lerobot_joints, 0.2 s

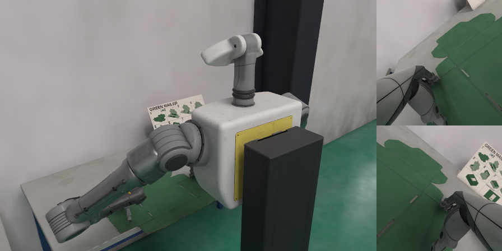R joints 23 38 -54 107 13 -70 59, 567 -179 823, -9 -1 -100, 99 9 -9, 104, tips 9 -10 133, 25 113 135, 7 113 135, -11 113 131. L joints 25 52 -65 114 12 -67 79, 532 246 823, -9 -1 -100, -99 -8 9, 104, tips 9 10 133, 25 -113 135, 6 -114 135, -11 -113 131. Torso joints 834. Base. Camera -629 612 1726, 79 -48 -39, -53 -84 -3
{"right_j1.pos": 22.7, "right_j2.pos": 38.0, "right_j3.pos": -53.6, "right_j4.pos": 107.5, "right_j5.pos": 13.3, "right_j6.pos": -70.3, "right_j7.pos": 58.9, "right_grip.pos": 100, "right_thumb_x.pos": 8.7, "right_thumb_y.pos": -10.1, "right_thumb_z.pos": 133.0, "right_index_x.pos": 24.8, "right_index_y.pos": 112.6, "right_index_z.pos": 134.8, "right_middle_x.pos": 6.8, "right_middle_y.pos": 113.4, "right_middle_z.pos": 135.5, "right_ring_x.pos": -11.3, "right_ring_y.pos": 113.2, "right_ring_z.pos": 131.3, "left_j1.pos": 25.0, "left_j2.pos": 52.4, "left_j3.pos": -64.6, "left_j4.pos": 113.8, "left_j5.pos": 12.2, "left_j6.pos": -67.5, "left_j7.pos": 79.4, "left_grip.pos": 100, "left_thumb_x.pos": 8.7, "left_thumb_y.pos": 10.2, "left_thumb_z.pos": 133.0, "left_index_x.pos": 24.9, "left_index_y.pos": -112.6, "left_index_z.pos": 134.8, "left_middle_x.pos": 6.2, "left_middle_y.pos": -114.3, "left_middle_z.pos": 135.3, "left_ring_x.pos": -11.4, "left_ring_y.pos": -113.2, "left_ring_z.pos": 131.3, "t1.pos": 833.9, "forward.pos": 0.0, "left.pos": 0.0, "turn_left.pos": 0.0}

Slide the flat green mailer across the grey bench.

{"right_j1.pos": 20.8, "right_j2.pos": 38.8, "right_j3.pos": -53.8, "right_j4.pos": 110.1, "right_j5.pos": 12.5, "right_j6.pos": -71.6, "right_j7.pos": 59.5, "right_grip.pos": 100, "right_thumb_x.pos": 8.8, "right_thumb_y.pos": -9.9, "right_thumb_z.pos": 133.1, "right_index_x.pos": 24.9, "right_index_y.pos": 112.2, "right_index_z.pos": 134.9, "right_middle_x.pos": 6.1, "right_middle_y.pos": 110.9, "right_middle_z.pos": 135.4, "right_ring_x.pos": -11.4, "right_ring_y.pos": 113.0, "right_ring_z.pos": 131.4, "left_j1.pos": 23.2, "left_j2.pos": 53.1, "left_j3.pos": -64.7, "left_j4.pos": 116.3, "left_j5.pos": 11.3, "left_j6.pos": -68.8, "left_j7.pos": 80.1, "left_grip.pos": 100, "left_thumb_x.pos": 8.8, "left_thumb_y.pos": 9.9, "left_thumb_z.pos": 133.1, "left_index_x.pos": 24.9, "left_index_y.pos": -112.5, "left_index_z.pos": 134.8, "left_middle_x.pos": 5.9, "left_middle_y.pos": -111.5, "left_middle_z.pos": 135.2, "left_ring_x.pos": -11.4, "left_ring_y.pos": -113.2, "left_ring_z.pos": 131.3, "t1.pos": 833.7, "forward.pos": 0.0, "left.pos": 0.0, "turn_left.pos": 0.0}
